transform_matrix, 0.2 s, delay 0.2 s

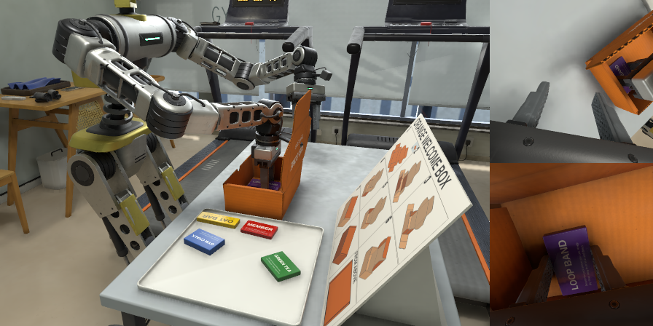R 465 -31 778, 0 0 -100, 0 -100 0, 49. L 541 128 913, 15 -39 -91, -76 -63 15, 56. Base. Camera 706 -935 1219, -30 88 -38, 95 32 -1
right matrix: 1.000 -0.004 0.003 0.465 -0.004 -1.000 0.000 -0.031 0.003 0.000 -1.000 0.778; gripper: 0.049
left matrix: 0.628 -0.763 0.151 0.541 -0.670 -0.629 -0.395 0.128 0.397 0.147 -0.906 0.913; gripper: 0.056
base: 0.000 0.000 0.000

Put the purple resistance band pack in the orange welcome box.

right matrix: 1.000 -0.005 0.003 0.464 -0.005 -1.000 0.001 -0.031 0.003 -0.001 -1.000 0.778; gripper: 0.066
left matrix: 0.628 -0.763 0.150 0.541 -0.670 -0.629 -0.395 0.128 0.396 0.148 -0.906 0.913
